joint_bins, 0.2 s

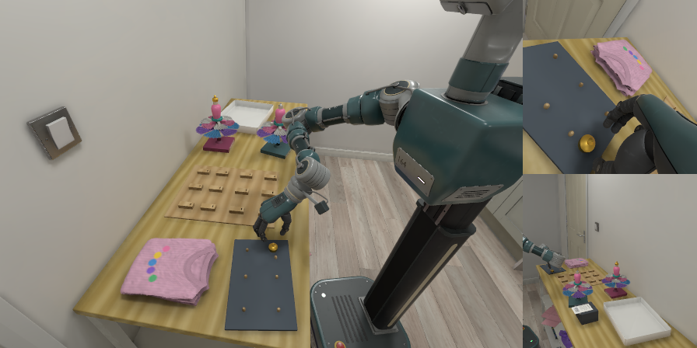R joints 57 40 -85 129 24 -84 79, 428 -19 66, 0 1 -100, 99 17 0, 43, tips 15 18 124, 23 76 125, 6 76 126, -10 40 67, -22 39 60. Torso joints 705. Base. Camera 526 435 634, -10 -79 -60, -99 11 2

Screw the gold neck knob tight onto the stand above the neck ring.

121 120 124 118 117 131 130 112 128 128 128 128 128 128 128 128 128 128 128 128 128 128 128 128 128 128 128
